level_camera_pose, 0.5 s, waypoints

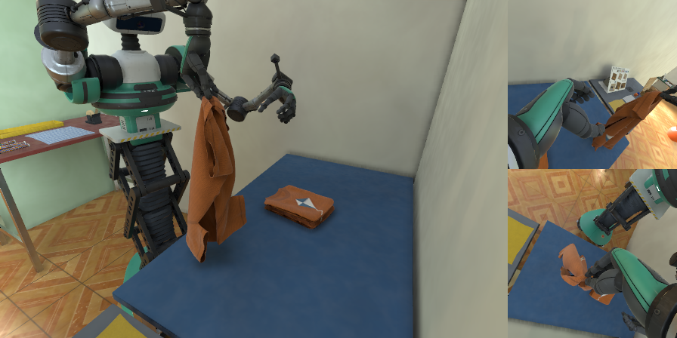R -117 99 661, 46 81 -36, -64 58 51, 0, tips 16 41 124, 22 53 126, 4 45 125, -12 47 122, -27 49 109. L 55 171 834, -63 44 -64, -71 1 70, 62, tips 15 -9 124, 21 -85 125, 4 -85 125, -12 -86 122, -27 -88 109. Base. Camera 585, 0 41 91, 100 -1 0
R471525415546581464436558551000t500500500i500500500m500500500r500500500l500500500 L514543459437544436429501570062t500500500i500500500m500500500r500500500l500500500 B500500500

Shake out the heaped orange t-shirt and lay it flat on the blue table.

R471525415545582464437558552000t506545471i495470484m501488493 L514543458437544436429501570062
